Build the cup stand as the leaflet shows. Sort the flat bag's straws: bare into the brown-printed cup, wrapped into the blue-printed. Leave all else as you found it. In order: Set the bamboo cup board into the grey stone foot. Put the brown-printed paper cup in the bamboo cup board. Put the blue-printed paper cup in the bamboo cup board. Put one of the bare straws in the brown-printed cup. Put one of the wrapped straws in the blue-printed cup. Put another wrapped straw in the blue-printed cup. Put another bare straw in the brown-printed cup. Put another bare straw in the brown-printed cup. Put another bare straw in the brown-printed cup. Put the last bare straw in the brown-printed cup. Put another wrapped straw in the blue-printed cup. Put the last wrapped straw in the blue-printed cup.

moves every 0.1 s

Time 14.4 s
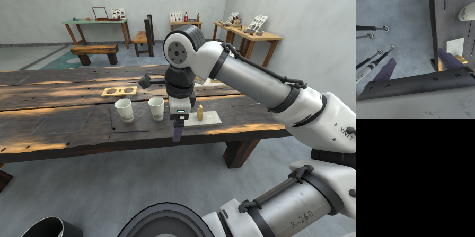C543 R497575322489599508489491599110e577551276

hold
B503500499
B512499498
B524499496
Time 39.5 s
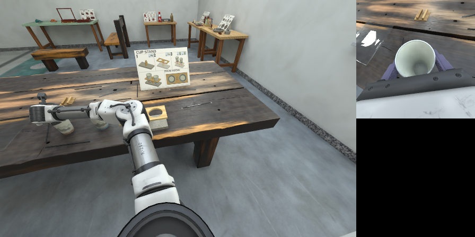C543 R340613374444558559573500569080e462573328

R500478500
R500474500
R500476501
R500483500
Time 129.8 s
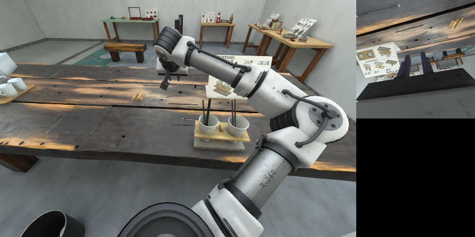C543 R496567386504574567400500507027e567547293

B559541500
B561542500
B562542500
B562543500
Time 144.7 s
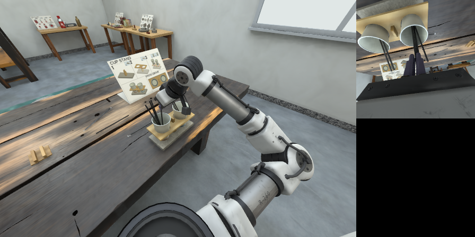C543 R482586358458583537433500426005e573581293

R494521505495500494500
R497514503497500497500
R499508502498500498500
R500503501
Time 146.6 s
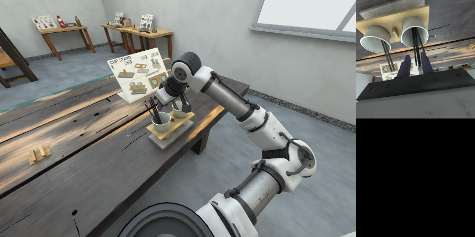C543 R483585357461585536434501425027e573578293

R493459492517489493500e499476499
R477467496521485485500e491467510
R463478500523482479500e481461520
R450494503522482475500e471457528
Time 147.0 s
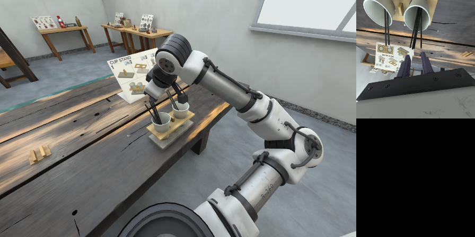C543 R475569355467578552455536418027e569565297

R444507505521483473500e461455532
R441516505518484472500e450455535
R441522505515485471500e439467541
R442526506512487470500e428478544
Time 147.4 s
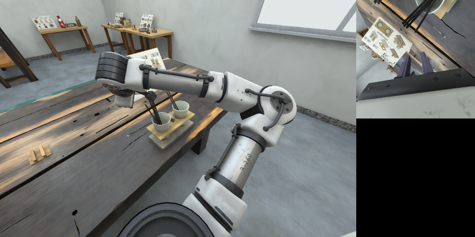C543 R454573357482573565491565424027e549548312

R442529506510488470500e421493544
R443531506507488469500e417494535
R444533506505489469500
R446535506503490469500
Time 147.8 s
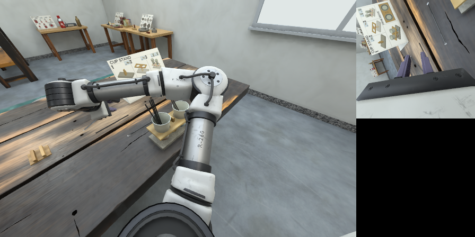C543 R430585359501568573534568435027e514544326

R448537506501491468500
R449539507498492468500
R451541508496492469500
R455546509494493470500e422520490
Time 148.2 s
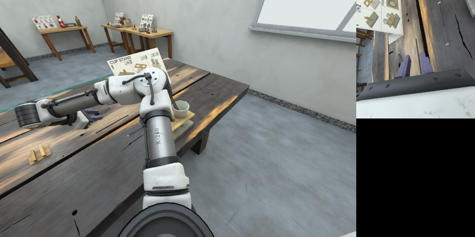C543 R405602362524562574572540443027e479548328

R460549510493494472500e428526486
R467547510493495476500e441533486
R477544510493496482500e456536489
R487534509495497489500e473526492
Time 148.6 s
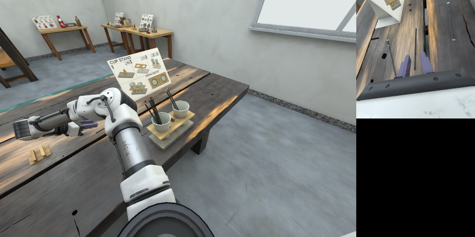C543 R391621366540558571584506447027e453560322

R495523506497498494500
R499512503
hold
R500502500500500500500
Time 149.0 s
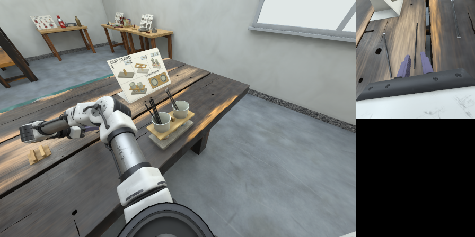C543 R389626368542558570585500448027e450564321

hold
hold
R501502502
R502506505500501500500
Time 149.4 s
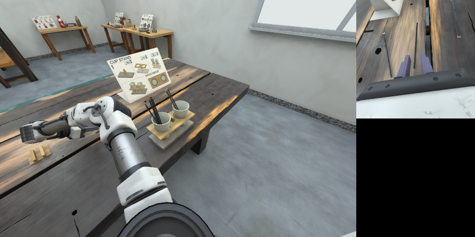C543 R390627368543558570585500448027e450564321

R504511509
R504516512500501500500
R505519513500501500500
R505520512500501500500
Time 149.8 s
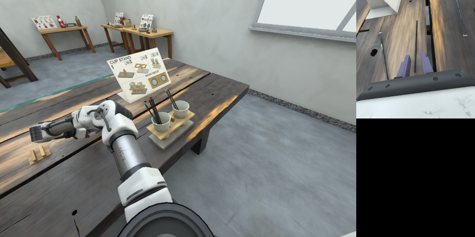C543 R391633373544558569584500446027e450569321

R503517508
R502514505
R501509502
R501508501
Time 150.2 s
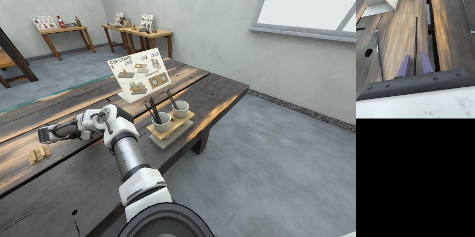C543 R392638376544557569584500446027e449573322

hold
hold
R501508501499500501473
hold
hold
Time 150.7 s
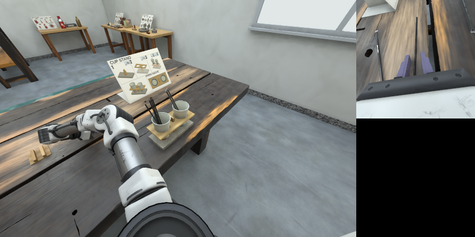C543 R392638375544557569584500446026e449573322

hold
hold
hold
hold
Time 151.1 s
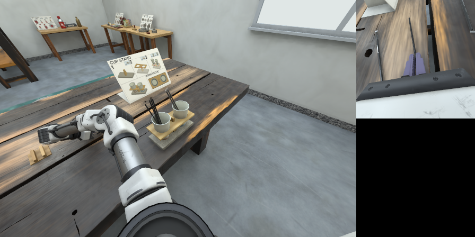C543 R392638375544557569584501446005e449573322

hold
R501505502
R501499502
R501489502499500500500e502488500
R501475501
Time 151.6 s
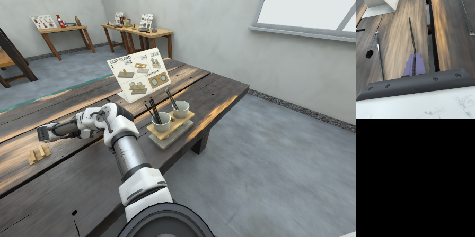C543 R392635375544557569584500446005e450571322

R500470499
R500477500
R500487501
hold
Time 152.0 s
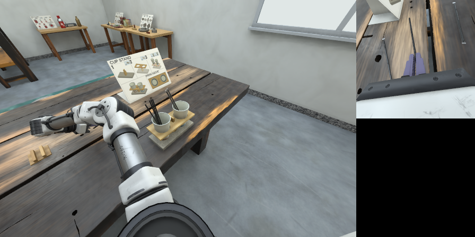C543 R392627375544558569584500446005e451565322

R500499500
hold
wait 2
R502493499502500503500
R504485497504501507500
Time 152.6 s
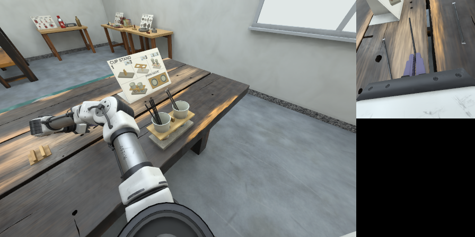C543 R393626375544557569584502446005e452565322

R510472493506503513500
R516462489508504518500e536466508
R523453484509504522500
R529449480509505523500
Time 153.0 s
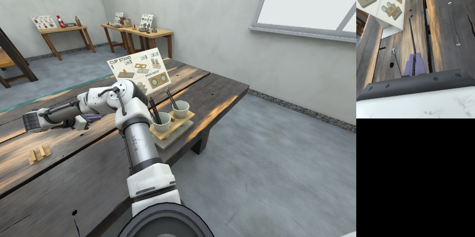C543 R399611371532559574578528444005e467552326

R534449479508505524500
R536451478506505524500e562479503
R539452478505505523500e563487501
R541453479504505523500e563487496
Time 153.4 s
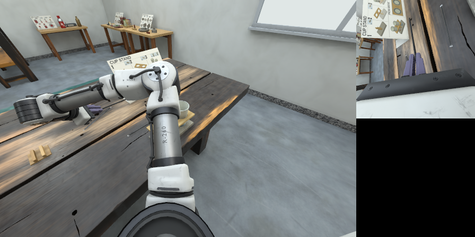C543 R414590362516560579559558444005e492541327

R542454479503506524500e564487491
R542455479501506525500e565492487
R543456481500506525500e566502486
R545456482499506526500e565511484
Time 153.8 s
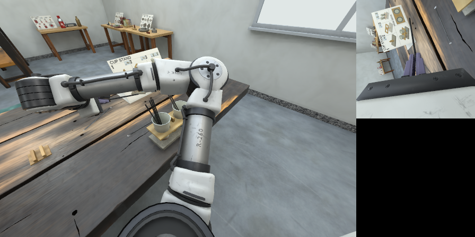C543 R431571353500560580530576442005e520538322

R547457484497506527500e565515480
R547458485496506528500e563518476
R548459487494507529500e558528478
R550461489491507531500e552535477
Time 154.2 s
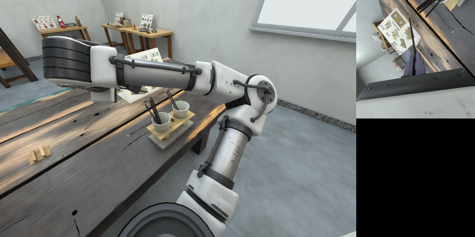C543 R448555347485561578499578438005e546547314

R551465493488508532500e548537475
R552469496485509533500e540540477
R551478501482509534500e530545482
R549489506479509533500e524548485
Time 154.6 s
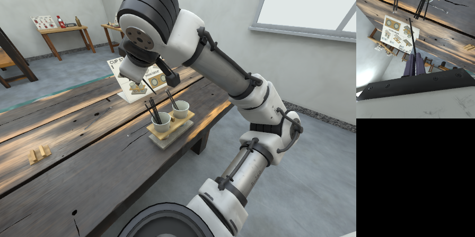C543 R472541344461563567454550427005e563563305

R543508510478508529500e518552487
R535525513479508524500e512552488
R522542514483506516500e507552489
R510551513486504508500
